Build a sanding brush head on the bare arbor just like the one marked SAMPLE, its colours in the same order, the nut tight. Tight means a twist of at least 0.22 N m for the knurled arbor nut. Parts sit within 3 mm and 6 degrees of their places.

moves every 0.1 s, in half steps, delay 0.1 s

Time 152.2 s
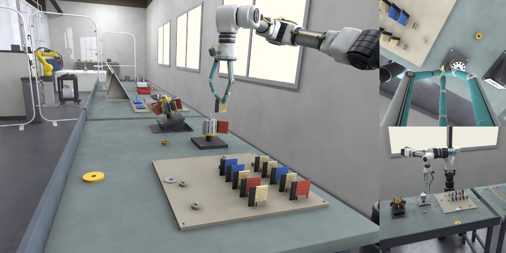C514 R533536493500600499468501595001t500491699i504503698m495503698e602468556

R507548564t500516494i486485492m513488494
R504558531
R505546510i482489491m517490492
R503526502
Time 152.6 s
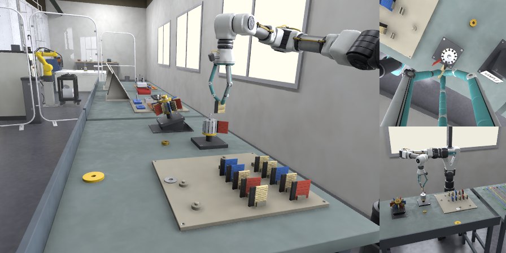C514 R534542507500600499468501595001t500491699i504503698m495503698e609475561

hold
hold
hold
hold
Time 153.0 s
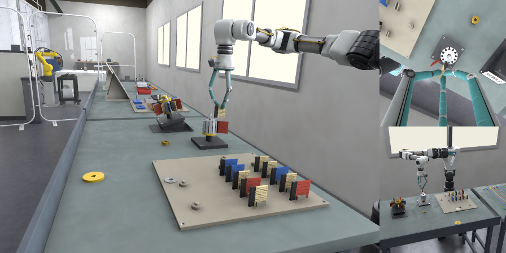C514 R534545508500600500468500595001t500491699i504504698m495504698e609476561

R506500499
R508504498
R508508498
R506510499
R504510498
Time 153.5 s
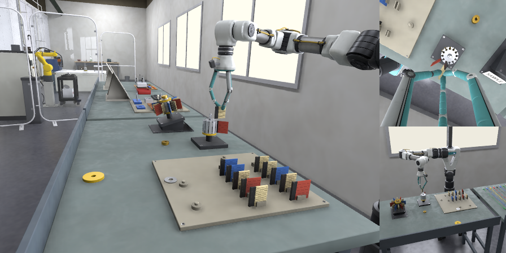C514 R535546508500600500468500595001t500491699i504504698m495504698e609476562

R503510499
hold
hold
hold
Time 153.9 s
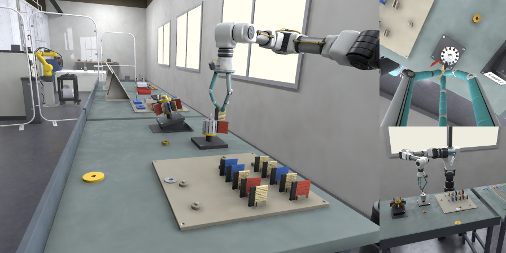C514 R535548508500600500468500595001t500491699i504504698m495504698e610477562

hold
R501512498499502497500
R501528498498502496500
R500542500e495502497
R500548500498500496500
